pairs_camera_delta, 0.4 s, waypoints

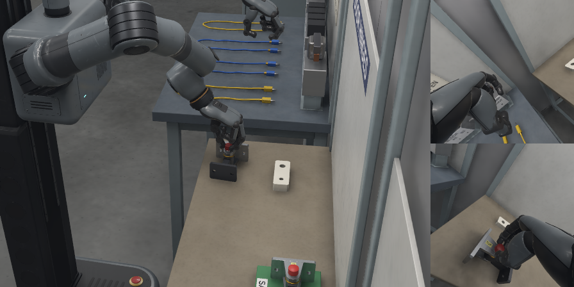R 34 0 1644, 4 86 50, 98 7 -19, 11, tips 17 32 123, 25 62 124, 6 58 125, -14 43 57. L 138 -305 1802, 1 85 53, -98 -10 18, 21, tips 17 -20 108, 26 -72 109, 6 -44 75, -13 -41 66. Base. Camera 946, 0 -85 -53

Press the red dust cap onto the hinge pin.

R: position x=+0 y=+9 z=+6 rotation rx=+0.0 ry=+0.1 rz=-0.1 grip=-11 thumb thumb_x=+2 thumb_y=+25 thumb_z=-9 index index_x=-1 index_y=-14 index_z=-5 middle middle_x=+0 middle_y=-14 middle_z=-7 ring ring_x=+0 ring_y=+0 ring_z=+0 | L: position x=+0 y=+0 z=+0 grip=-1 thumb thumb_x=+0 thumb_y=+0 thumb_z=+0 index index_x=+0 index_y=+0 index_z=+0 middle middle_x=+0 middle_y=+0 middle_z=+0 ring ring_x=+0 ring_y=+0 ring_z=+0
